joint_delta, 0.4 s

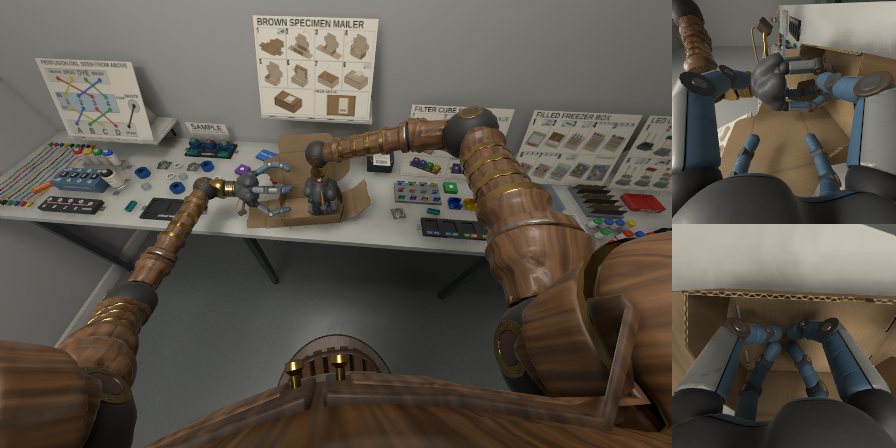R joints 22 86 -112 88 86 -67 23, 695 -33 17, 0 0 -100, 71 71 0, 17, tips 0 -18 175, 19 -1 175, 0 19 175, -19 0 176. L joints 51 45 -74 75 126 -76 -43, 708 96 139, -5 -99 -11, -70 11 -70, 127, tips 0 72 179, 74 0 179, 0 -74 179, -68 -4 179. Torso joints 380. Base. Head -8 56. Camera 105 -9 763, 56 -8 -83, -14 -99 0

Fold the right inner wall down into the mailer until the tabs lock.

R500495496498497503500512t500494503i505500503m500505502r494500503 L497497499491509498490469t500490499i484500499m500518499r511504498 B500500500
